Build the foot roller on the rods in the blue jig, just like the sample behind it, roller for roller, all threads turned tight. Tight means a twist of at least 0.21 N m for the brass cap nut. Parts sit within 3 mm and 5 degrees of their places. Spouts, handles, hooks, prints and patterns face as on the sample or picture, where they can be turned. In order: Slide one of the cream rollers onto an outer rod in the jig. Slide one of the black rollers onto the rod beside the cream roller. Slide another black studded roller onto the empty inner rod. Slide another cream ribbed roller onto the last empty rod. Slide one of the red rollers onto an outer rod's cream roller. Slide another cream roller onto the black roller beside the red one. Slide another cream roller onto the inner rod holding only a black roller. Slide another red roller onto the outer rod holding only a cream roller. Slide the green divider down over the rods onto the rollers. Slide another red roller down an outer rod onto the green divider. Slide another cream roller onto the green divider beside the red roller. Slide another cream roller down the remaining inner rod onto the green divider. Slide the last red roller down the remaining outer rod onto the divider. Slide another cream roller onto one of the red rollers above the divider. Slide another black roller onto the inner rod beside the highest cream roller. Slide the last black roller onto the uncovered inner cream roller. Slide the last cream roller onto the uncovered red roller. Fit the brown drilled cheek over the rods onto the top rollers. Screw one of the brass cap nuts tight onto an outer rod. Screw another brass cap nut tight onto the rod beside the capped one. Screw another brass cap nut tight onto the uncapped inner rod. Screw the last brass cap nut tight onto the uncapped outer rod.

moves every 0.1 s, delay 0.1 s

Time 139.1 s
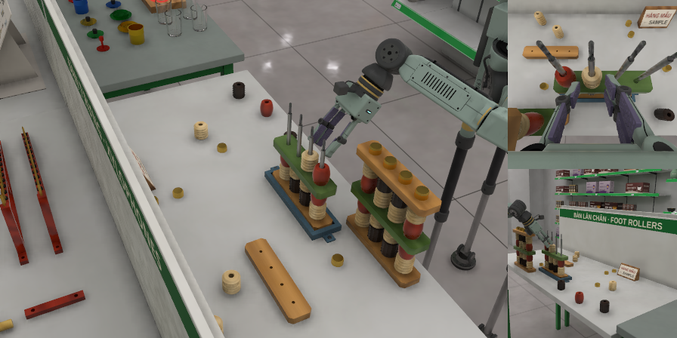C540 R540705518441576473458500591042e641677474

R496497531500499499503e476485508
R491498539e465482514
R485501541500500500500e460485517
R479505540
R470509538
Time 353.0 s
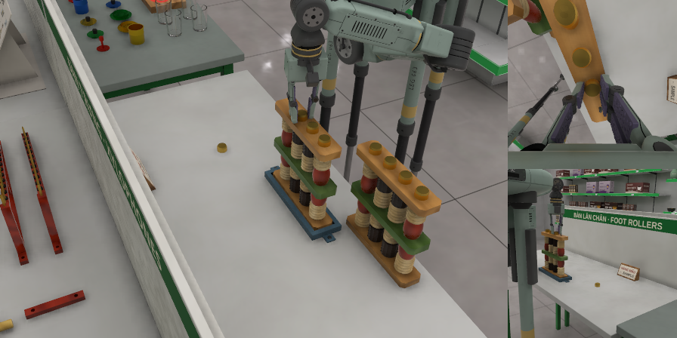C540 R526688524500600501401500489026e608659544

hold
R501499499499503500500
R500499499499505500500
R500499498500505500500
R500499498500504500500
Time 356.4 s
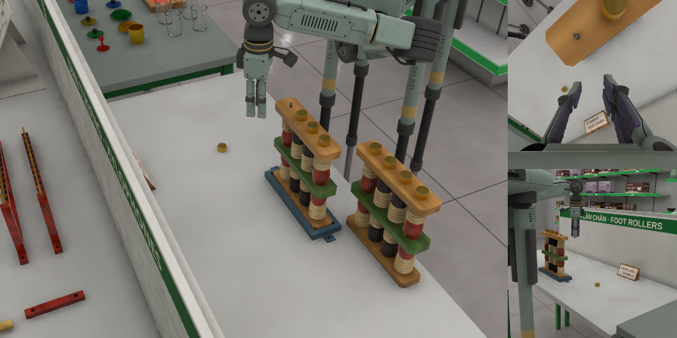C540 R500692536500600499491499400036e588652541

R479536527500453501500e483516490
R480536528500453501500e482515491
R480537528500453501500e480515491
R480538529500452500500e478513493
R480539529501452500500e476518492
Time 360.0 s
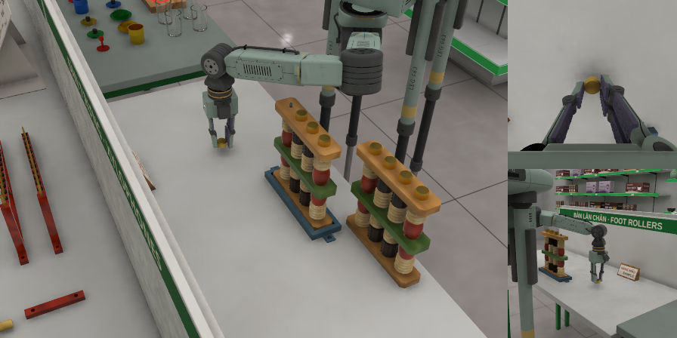C540 R477742570500600500595500531027e559667534

R520451486500481499500
R522451484500479499500e527488503
R522449484500478500500e526492503
R523450484500478500500
R523451484500479499500
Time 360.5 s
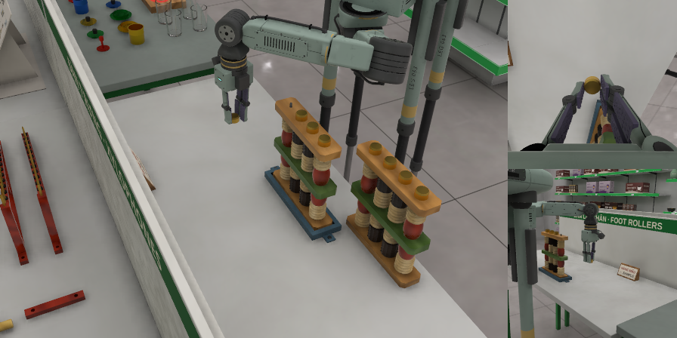C540 R487715563499600500579501561027e573661535

R524453482500480499500
R526456480500480499500
R530460476500482500500
R533465473500484500500e531487514
R535474471500488499500e531493512
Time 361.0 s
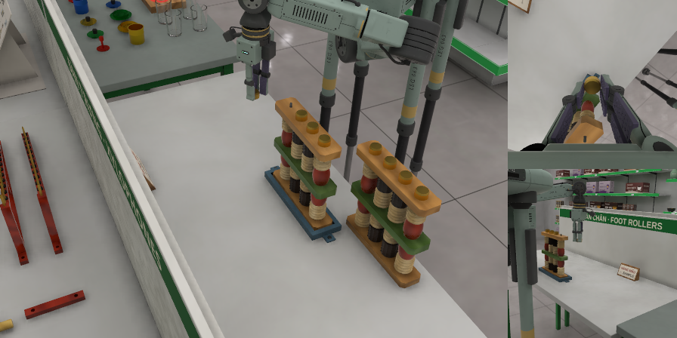C540 R501691552500600499552501586027e588652541

R534483471500492499500e530494513
R530493473e527497511
R524498478
R516501485
R509502491
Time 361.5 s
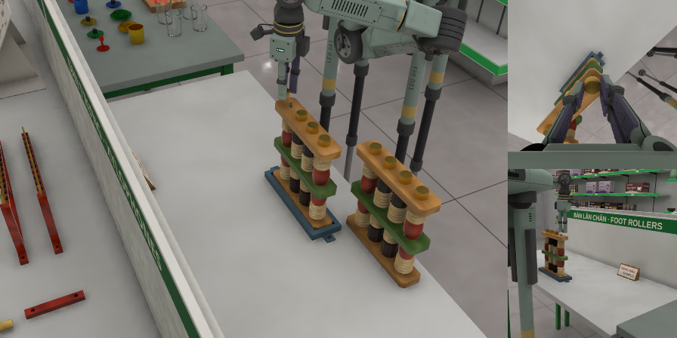C540 R518683538500600500540500592027e603650547

R504501496
R502501498
hold
R500500500
hold
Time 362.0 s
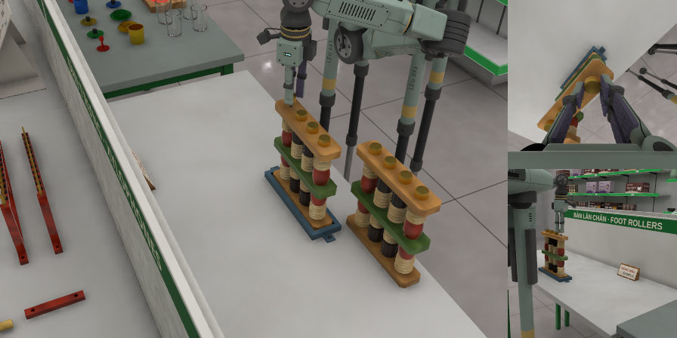C540 R520683536500600500540500592027e605651547

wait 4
R499501500
hold
R500500500
hold
R501500501500499500500
R501501501500494500500
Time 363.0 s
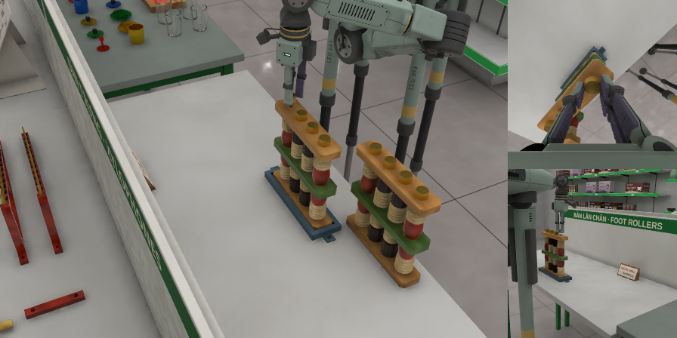C540 R520683536500600500540500592027e605651547

R502502500500488500500
R502502500500486500500
R501503500500487500500
R500504500500492500500
R500505500
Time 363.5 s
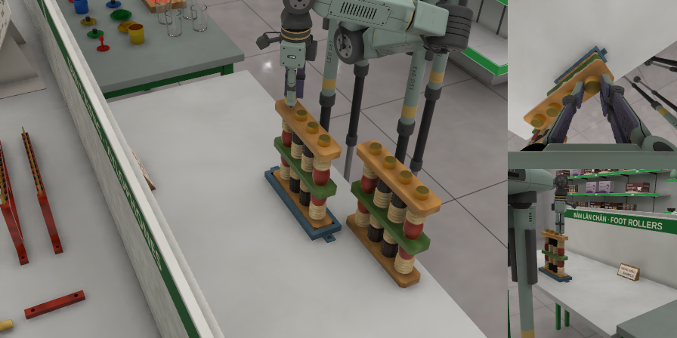C540 R521685536500600500521500598027e606649548

R500506500
R500506500
R500505500
R500504499
hold
R500499500
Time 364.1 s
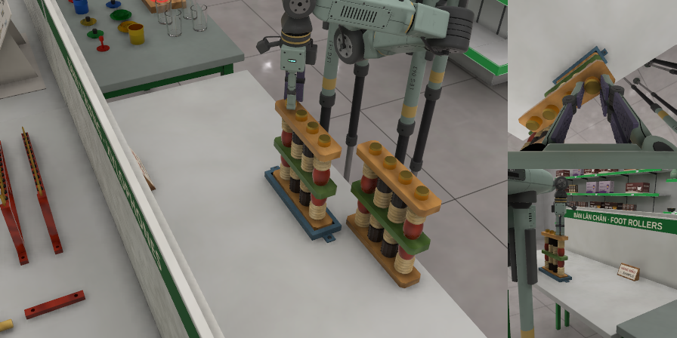C540 R521687536500600500520500598026e607650548

hold
hold
hold
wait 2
R500498499500509500500
R500498499500520500500
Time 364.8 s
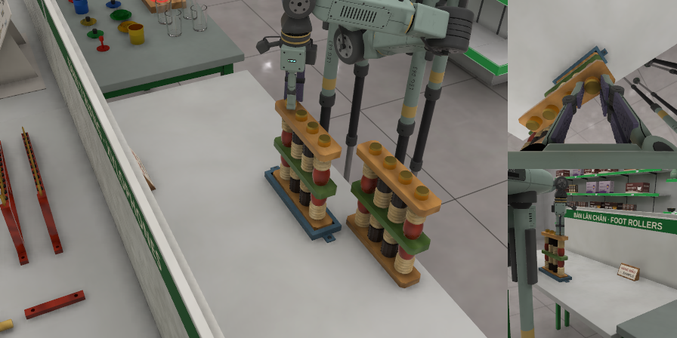C540 R521687536500600500525500597026e607651548

R499498498500535500500
R499498498500548500500
R499498498500555500500e494515489
R499498499500555500500e497503497
R499498499500556500500e499498500
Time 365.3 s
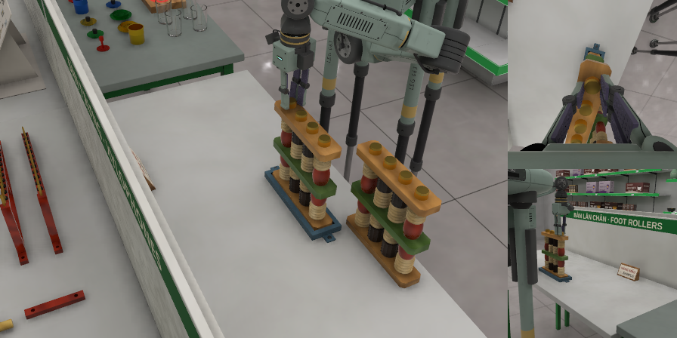C540 R520687535500600500584500555026e604659542

R499498499500555500500e498498500
R499498499500555500500e497501498
R499498500500556500500e497499499
R499498500500557500500e498496501
R499498500499556500500e498499500
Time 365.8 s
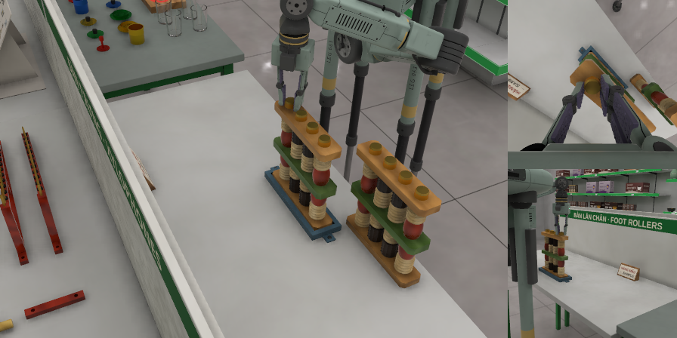C540 R519687535500600500590500457026e603660542

R499498501499556500500e498498500
R499498501500556500500e497500499
R499498501500555500500e498499499
R500498501499556500500e500496502
R500498501499555500500e499498500
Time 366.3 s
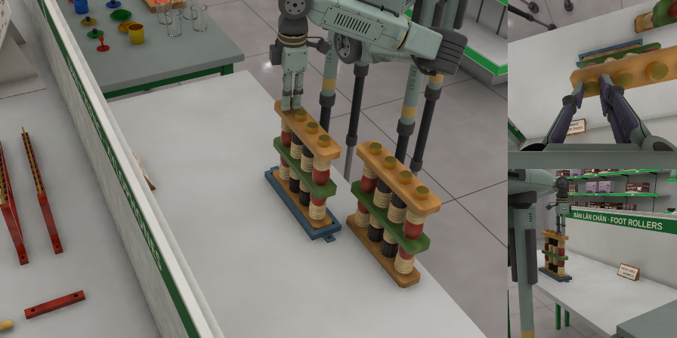C540 R519687536500600500510500400026e603660541

R500498501499555500500e500500500
R500498501500556500500e501496502
R501498501500557500500e501499501
R502498501499556500500e501500500
R502498501499555500500e502497502
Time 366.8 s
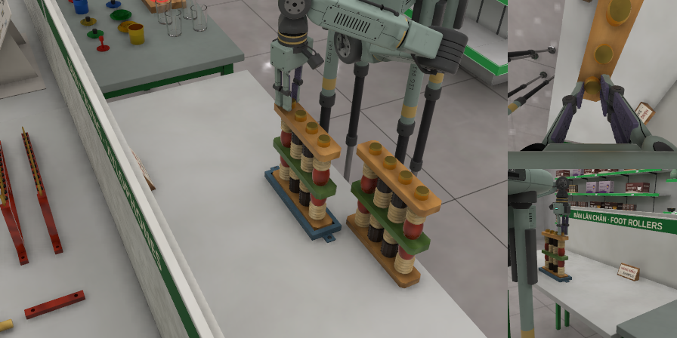C540 R519687536500600500420500440026e603659542

R502498501500556500500e502499501
R502498501500557500500e501501500
R501498500500556500500e501498501
R501498500500556500500e501500500
R502498500500556500500e500501499
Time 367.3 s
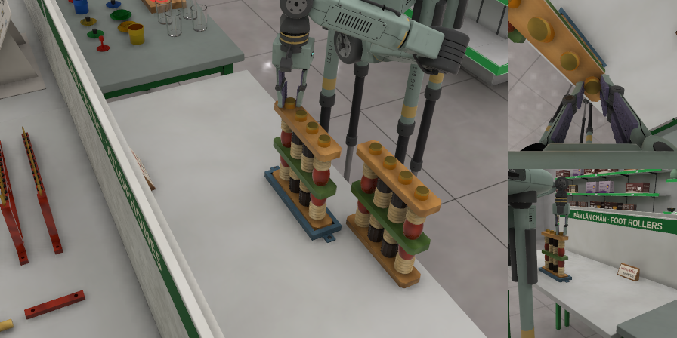C540 R520687537500600500411500546026e604660542

R502498499500555500500e501501500
R501498499500550500500e500500500
R501498499500539500510
R500498500500515500506
R499498500500489500500e501492504
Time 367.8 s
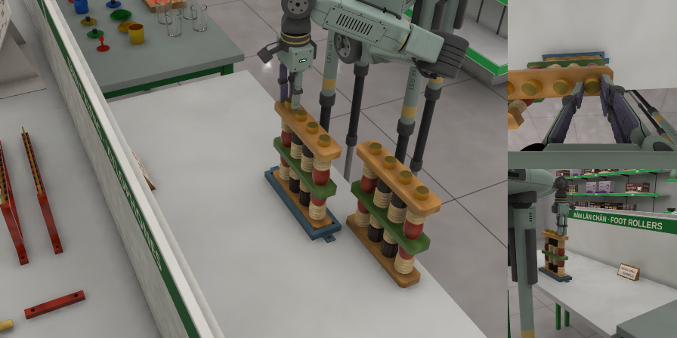C540 R520687536500600500464500593032e603662541

R499500500500466500500
R499500500500452500500e507475515
R499500500500444500500
R499500500500444500500e503483511
R499500500500443500500e502490507
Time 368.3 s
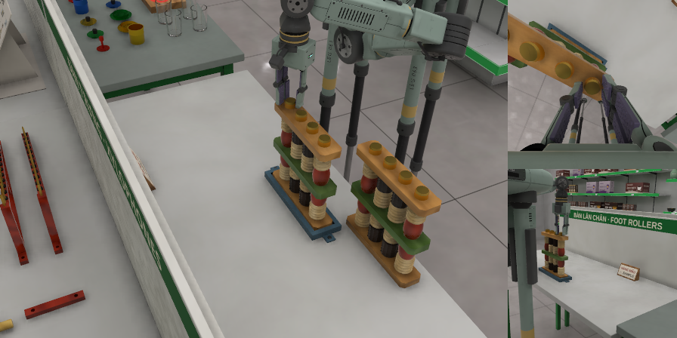C540 R520687536500600500411500546033e605653546

R500500499500444500500e501495503
R500500499500444500500e500501499
R500500500500444500500e499504497
R499500500500444500500e500502499
R500500500500444500500e500499500
